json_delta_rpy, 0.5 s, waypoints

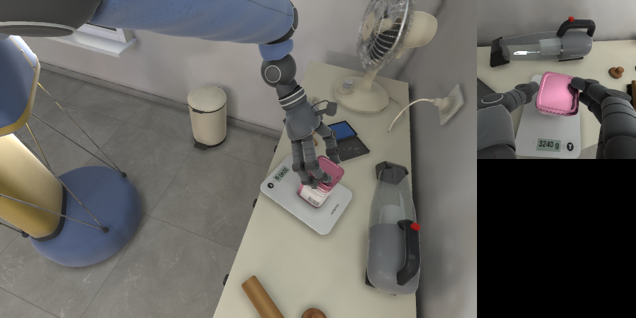R 896 -577 138, 34 -63 -70, -82 -56 11, 66, tips 0 -44 176, 15 36 176, -15 53 178. Camera 559 -852 654, 21 56 -80, 95 -31 3

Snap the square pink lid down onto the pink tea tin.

{"arm": {"position": {"x": -1.2, "y": 0.0, "z": -20.2}, "rotation": {"roll": 0.8, "pitch": 0.1, "yaw": -0.2}, "grip": 0.34, "thumb": {"thumb_x": 0.0, "thumb_y": 12.7, "thumb_z": -2.2}, "index": {"index_x": 0.0, "index_y": -0.5, "index_z": 1.0}, "middle": {"middle_x": 0.0, "middle_y": -18.6, "middle_z": -1.0}}}
